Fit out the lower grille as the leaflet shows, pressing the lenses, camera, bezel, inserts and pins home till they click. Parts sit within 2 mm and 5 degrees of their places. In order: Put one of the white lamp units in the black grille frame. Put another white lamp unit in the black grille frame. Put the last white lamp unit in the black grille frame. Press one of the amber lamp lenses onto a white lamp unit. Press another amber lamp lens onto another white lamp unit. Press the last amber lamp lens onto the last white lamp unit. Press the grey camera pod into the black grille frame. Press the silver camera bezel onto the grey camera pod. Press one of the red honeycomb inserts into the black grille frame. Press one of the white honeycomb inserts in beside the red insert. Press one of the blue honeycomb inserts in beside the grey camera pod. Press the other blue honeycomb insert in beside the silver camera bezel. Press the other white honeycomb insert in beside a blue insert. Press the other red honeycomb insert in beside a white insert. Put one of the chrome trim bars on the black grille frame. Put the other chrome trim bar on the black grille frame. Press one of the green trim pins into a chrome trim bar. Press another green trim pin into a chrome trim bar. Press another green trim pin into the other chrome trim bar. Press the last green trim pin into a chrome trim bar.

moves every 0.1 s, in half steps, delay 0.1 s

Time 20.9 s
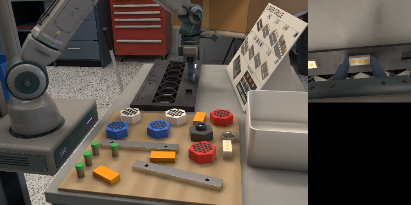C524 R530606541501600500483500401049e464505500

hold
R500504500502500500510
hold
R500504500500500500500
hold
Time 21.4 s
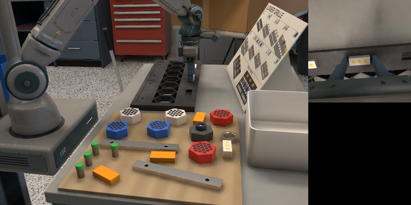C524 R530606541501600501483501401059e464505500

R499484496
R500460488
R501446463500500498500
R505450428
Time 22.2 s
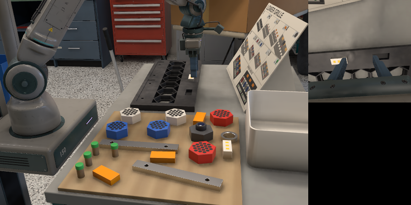C524 R531595522503600500483501401063e457497490

R508500385499498496500
R507500383
R507498383499500496500
R508498385
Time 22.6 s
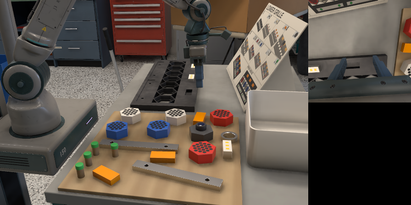C524 R533595497506600500484501401063e455494480

R506500387497500496500
R508500385
R508498385497500496500
R508498385499500496500
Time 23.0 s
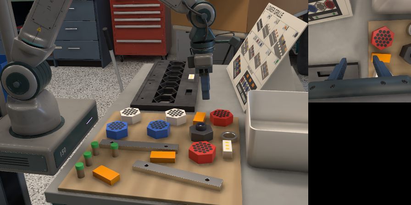C524 R535595473508600499484500401063e453494471

R506500385
R506500385500500498500
R508500385499500496500
R508498385497498496500
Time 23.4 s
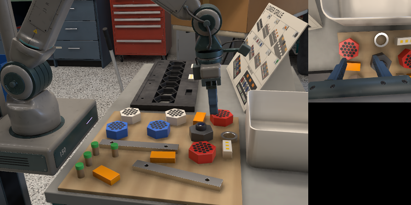C524 R537595449510599499484501401063e454495462

R506502387497498496500
R507506393499500496500
R505514414
R504524444
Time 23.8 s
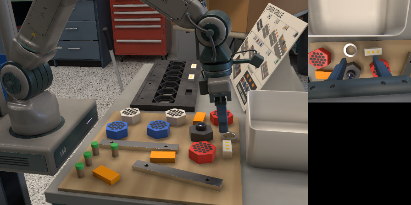C524 R538595425513599498485500401063e456499452

R502524475498500498500
R501512492
hold
hold
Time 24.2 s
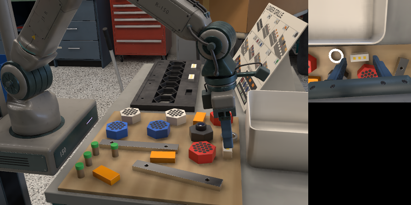C524 R539599418514599498485500401063e458502448

hold
R500512500502500500500
R498524500502500498500
R498530500
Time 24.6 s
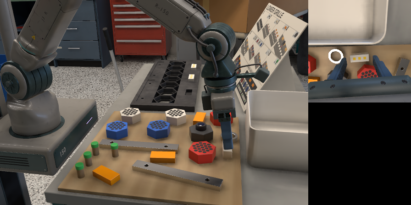C524 R539601418514599498485501401063e458502448

R498524500
R500514500
R500506500
hold
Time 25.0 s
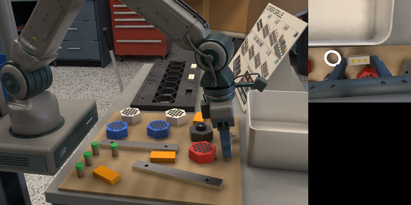C524 R539605417515599499485501401063e459503447

R500502500500500500460
R500502500500500500460
R500500500500500500460
R500500500500500500490
R500500500500500500490
R500500500500500500490
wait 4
R500472502
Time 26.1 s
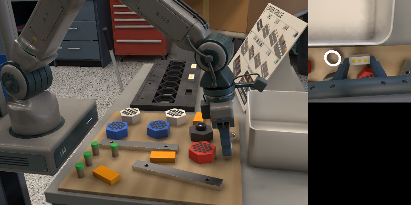C524 R539605418515599498485501401049e459503447

R499444508
R495432538
R490440571
R485460598
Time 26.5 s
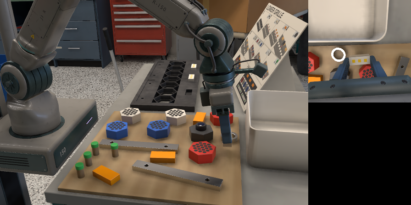C524 R538596421515599498485501401049e456499450

R483482609
R484496613
R484500613500502502500
R484500613
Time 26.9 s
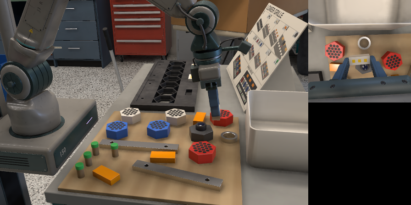C524 R535591443515599498485500401049e450493461

R484500613
R484498613
R482498613
R482500613
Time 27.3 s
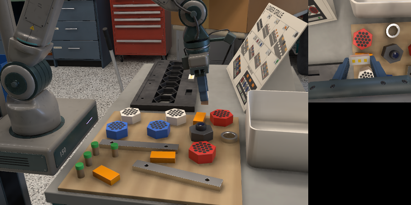C524 R531591466514599498484500401049e446490470

R484500613
R484500615
R484504613500502502500
R484518604
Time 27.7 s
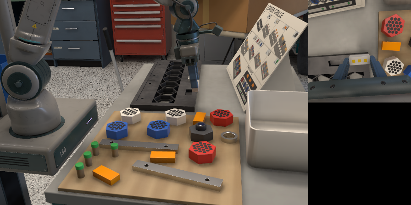C524 R527591490514599498484500401049e444489478

R488532590
R492540556
R496540525
R499526504
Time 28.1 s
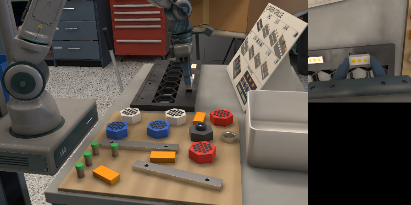C524 R524597509513599497483500401049e447491485

hold
hold
hold
R500504500500500498500
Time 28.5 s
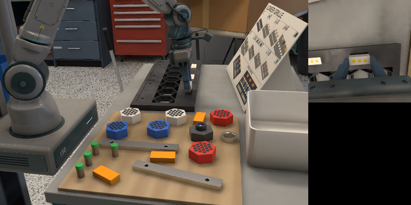C524 R524600509513599498483500401049e449492485

R500512500
R500518500500500498500
R500520500
R500520500
